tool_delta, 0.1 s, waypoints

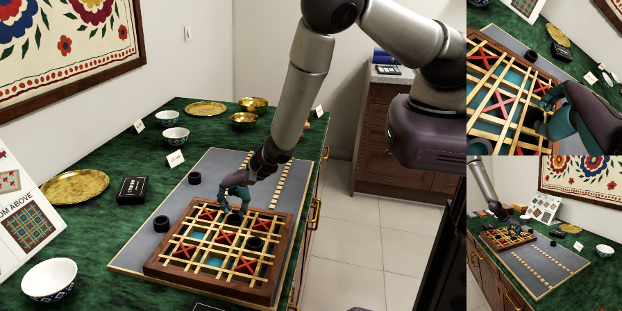R -1 567 783, 0 100 0, -89 0 46, 24, tips 16 27 124, 24 66 125, 6 67 125, -10 40 66, -21 39 60. Base. Camera 643, 0 46 89, 100 1 0

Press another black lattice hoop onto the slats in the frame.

R478523490500500500533t499482500i500518500m500518500r500500500l500500500 B500500501
